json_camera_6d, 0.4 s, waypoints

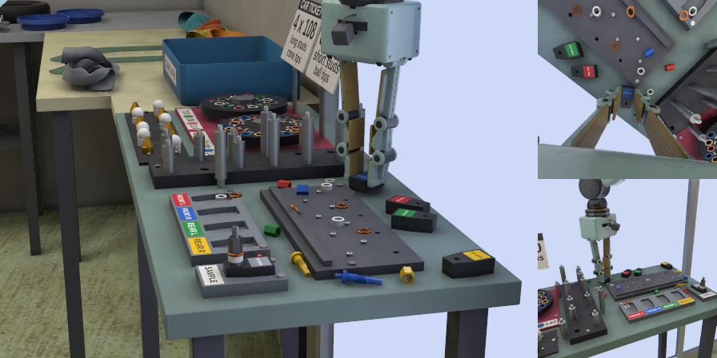R 142 -19 1316, 0 96 29, -72 -20 67, 30. Camera 1208, 0 -96 -29
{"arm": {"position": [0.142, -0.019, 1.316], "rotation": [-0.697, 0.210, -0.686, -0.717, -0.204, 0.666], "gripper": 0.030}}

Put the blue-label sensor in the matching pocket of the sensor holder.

{"arm": {"position": [0.130, -0.048, 1.298], "rotation": [-0.576, 0.238, -0.782, -0.818, -0.169, 0.550], "gripper": 0.026}}
